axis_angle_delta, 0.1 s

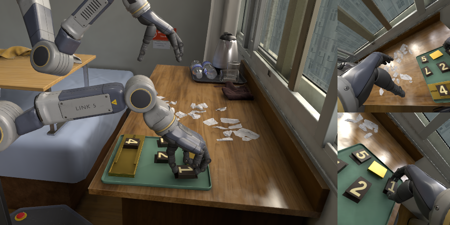R 532 -253 31, 1 0 -100, 100 -6 1, 38, tips 15 20 124, 23 73 126, 6 73 125, -10 41 59, -21 39 53. L 494 2 252, 0 0 -100, -100 0 0, 96, tips 15 12 123, 21 -106 124, 4 -106 125, -13 -107 122, -28 -104 102. Camera 378 -798 439, 17 89 -41, 99 -17 5

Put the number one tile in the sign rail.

right position: -0.8 0.3 2.0; rotation: -0.95 -0.06 -0.31 0.8; gripper: 2.3; thumb: 0.1 1.3 -0.2; index: -0.1 -0.7 -0.1; middle: 0.0 -0.7 -0.2; ring: -0.1 0.1 -0.2; little: 0.0 0.0 -0.1
left position: 0.0 0.0 0.0; rotation: -0.67 -0.74 -0.01 0.1
